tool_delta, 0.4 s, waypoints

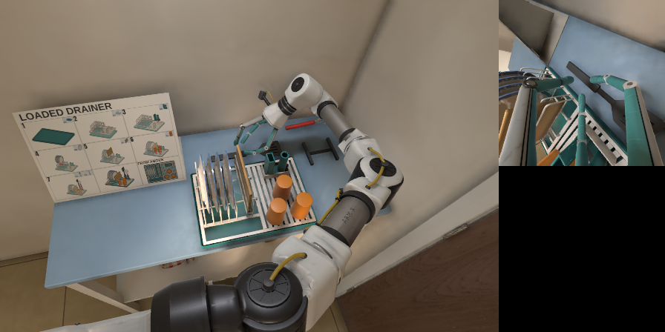R 13 838 619, -62 77 -15, 74 64 18, 39, tips 0 -26 199, 22 13 199, -22 13 199. Base. Camera 899, 4 84 54, 100 -5 0

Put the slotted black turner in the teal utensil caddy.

R499527533500500501501t500500500i500500500m500500500 B500500500
